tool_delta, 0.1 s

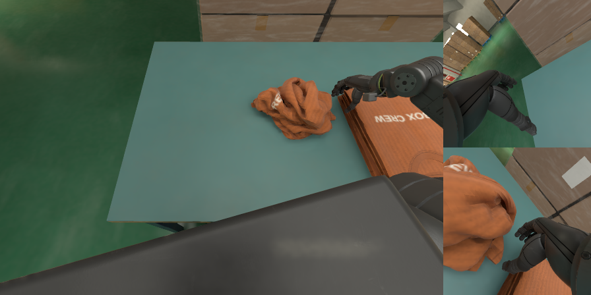R 375 463 408, 0 100 0, -26 0 97, 56, tips 13 5 105, 18 73 105, 3 74 105, -10 74 102, -23 76 91. L -123 174 456, 0 100 0, 26 0 -97, 81, tips 13 10 103, 18 -89 104, 3 -90 105, -11 -90 102, -24 -88 86. Base. Head -15 62. Camera 539, 0 88 47, 100 0 0

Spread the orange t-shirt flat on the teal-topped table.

R501501527500500500499t500499500i500500500m500499500r500501500l500500500 L500500500500500500500
